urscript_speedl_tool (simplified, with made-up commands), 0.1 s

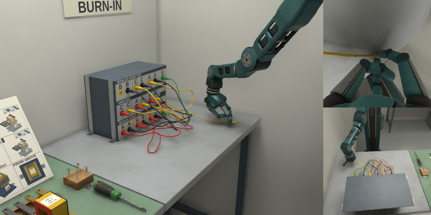R 308 572 1407, 53 84 -10, 82 -54 -16, 19, tips 0 29 106, 10 6 150, -11 6 150. Base. Camera 1441, 0 34 94, 100 1 0

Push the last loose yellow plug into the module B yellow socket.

speedl(in_tool([-0.009, 0.060, -0.082, 0.01, 0.46, -0.71]), a=5)
rq_move(222)
set_thumb([0.000, 0.000, 0.000])
set_index([0.000, 0.000, 0.000])
set_middle([0.000, 0.000, 0.000])
set_base([0.000, 0.000, 0.00])
